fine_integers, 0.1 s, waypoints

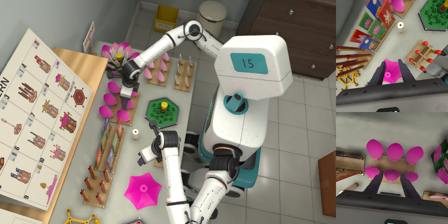R 534 -24 64, 9 1 -100, 9 -100 0, 62. L 346 260 147, 24 0 -97, -63 -76 -16, 46. Base. Camera 286 651 1265, 3 -49 -87, -96 -27 12
53414,-2408,6397,-31327,-1448,-1421,6180,34622,26004,14732,-28509,10446,-3534,4623,0,0,0

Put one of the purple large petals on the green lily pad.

53500,-2357,5197,-31327,-1450,-1409,6180,34615,26031,14825,-28548,10502,-3564,4623,60,0,-1
